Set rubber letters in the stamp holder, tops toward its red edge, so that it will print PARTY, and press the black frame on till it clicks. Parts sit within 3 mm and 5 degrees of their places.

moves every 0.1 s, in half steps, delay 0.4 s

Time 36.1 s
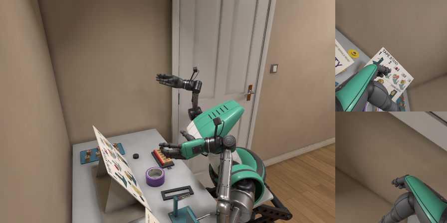C522 R494565551409485462462494592096t515488623i521606624m504606625r487607622l472604602e556642596 L506601430437510577575481564096t515512623i521394624m504394625r487393622l472396602e542652352

hold
Rm500498500
Ri498500500m500481499r500489501l500498501
Ri496500500m500456485r500458494l502476507
Ri495500500m502446462r502437467l506446496
Rm502461457r503451448l507440468
Ri498500500m502484471l505464455
Rl501490466
Rm500499494l500501485
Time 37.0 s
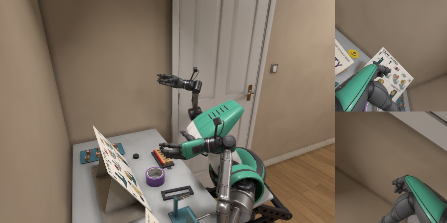C522 R494565551409485462462494592080t515488623i517606624m504559608r488560612l474574609e556642596 L506601430437510577575481564096t515512623i521394624m504394625r487393622l472396602e542652352

Rm500500495r500500498
R502496500r500501496l500501497 L502496500
R504488500r500501496e506490501 L504488500e512488495
R506480501500500502500r500500498e514480503 L504480500500500502500e525478492
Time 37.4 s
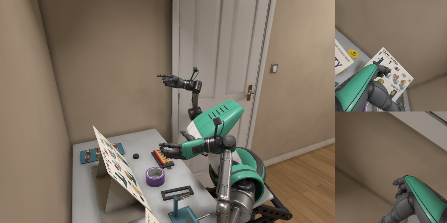C522 R495565551409485462462494592072t515488623i515605624m506543578r490539570l478538562e556642596 L506601430437510577575481564096t515512623i521394624m504394625r487393622l472396602e542652352

R510470501r500500499e520472504 L508470501e531472491
R508466501e520464504 L506466501e533466493
R504460500e522454504 L504458500e537458491
R502454500500500500500e524448504 L502452500500500500500e537452493
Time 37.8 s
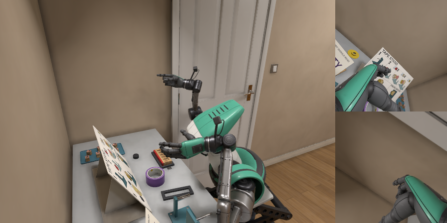C522 R495562551409484462462494592072t515488623i515606624m506544574r490540566l478539559e557640596 L507599430437509577575481564096t515512623i521394624m504394625r487393622l472396602e544650352

R504446500e524442502 L502446500e532448497
R502446500e522442502 L502446500e530450497
R500450500e522444502 L500450498e532452497
R500458500e520450504 L500458500e532456497
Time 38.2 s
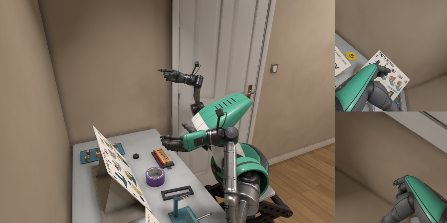C522 R496553551409484462462493592072t515488623i515606624m506544574r490540566l478539559e562630596 L508590430437509577575482564096t515512623i521394624m504394625r487393622l472396602e551641350

R502456500e520448504 L500456500e530454497
R500454500e522448504 L500454500e530452497
R500458500e520450502 L500458500e528456499
R500460500e518452504 L500460498e526458498
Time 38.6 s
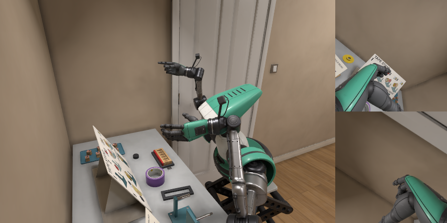C522 R497543551409484462462493592072t515488623i515606624m506544574r490540566l478539559e566618597 L508579430437509577575482564096t515512623i521394624m504394625r487393622l472396602e558630350

R498456500e518448502 L500456500e526454500
R500454500e520446502 L500454500e524452500
R500456500e520448502 L500456500e524454500
R500456500e518448502 L500458498e522454500
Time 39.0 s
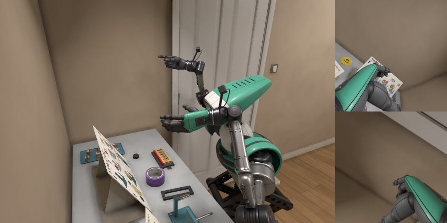C522 R497533551409484462462493592072t515488623i515606624m506544574r490540566l478539559e570608598 L508570430437509577575482564096t515512623i521394624m504394625r487393622l472396602e564621349

R498462500e514454501 L498462500e520458500
R498460500e514452501 L498460500e516458501
R498460500e516450501 L500458500e518456502
R500456500e518446502 L500456500e518454502
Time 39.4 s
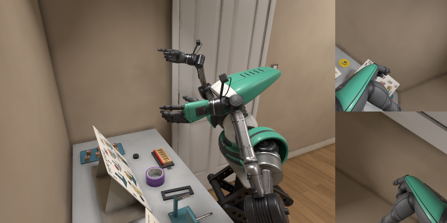C522 R497524551409484462462493592072t515488623i515606624m506544574r490540566l478539559e574596598 L508560430437509577575482564096t515512623i521394624m504394625r487393622l472396602e569611349

R502454500e516446501 L500456498e518454502
R500454500e516446501 L498456498e516452501
R498460500e514450501 L498460500e514456501
R498460500e514450501 L498460500e512456503
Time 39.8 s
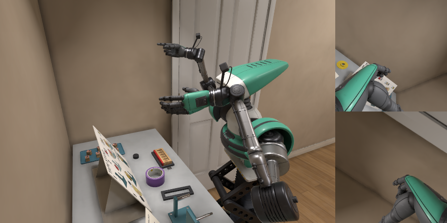C522 R496515551409484462462493592072t515488623i515606624m506544574r490540566l478539559e578586598 L508552430437509577575482564096t515512623i521394624m504394625r487393622l472396602e572601350

R498458500e514448501 L498458500e512456503
R498456500e516444499 L500456500e510454503
R498462500e514450499 L500460500e510458501
R500464500e512454501 L498464498e508462503
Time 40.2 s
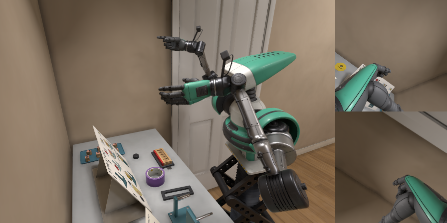C522 R496506551409484462462493592072t515488623i515606624m506544574r490540566l478539559e581575598 L508543430437509577575482564096t515512623i521394624m504394625r487393622l472396602e575592350

R498460500500500498500e512450499 L498460498e508458503
R498462500e510452499 L500462500e508460503
R498466500e510456501 L500466500e506462503
R498464500e512454501 L498462500e506460503
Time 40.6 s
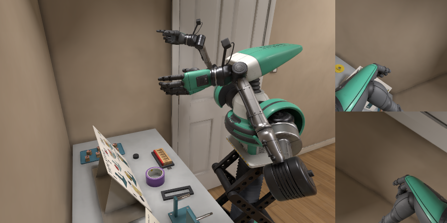C522 R496498551409484462462493592072t515488623i515606624m506544574r490540566l478539559e584564598 L507534430437509577575482564096t515512623i521394624m504394625r487393622l472396602e577583351

R498462500e512452501 L498462500500500498500e506460503
R498464500e510454501 L498466500e510458501
R498470498e508460503 L498472500e516460497
R498480498e506470501 L498480500e512472499
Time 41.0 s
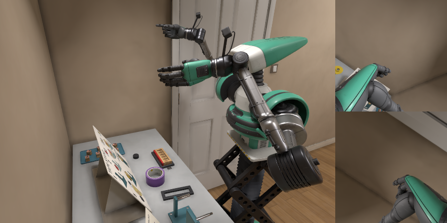C522 R495490551409485462462494592072t515488623i515606624m506544574r490540566l478539559e586554598 L507526430437509577575482564096t515512623i521394624m504394625r487393622l472396602e579575351

R500486500e506478501 L500486500e504482500
R498494500
hold
hold
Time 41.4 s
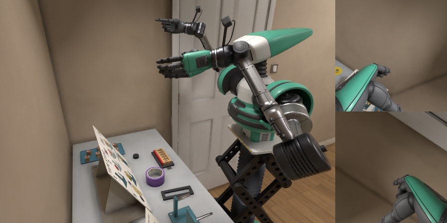C522 R495484551409485462462493592072t515488623i515606624m506544574r490540566l478539559e588545599 L507520430437509577575481563096t515512623i521394624m504394625r487393622l472396602e582567351

hold
hold
hold
R500500500498498498500 L500496500
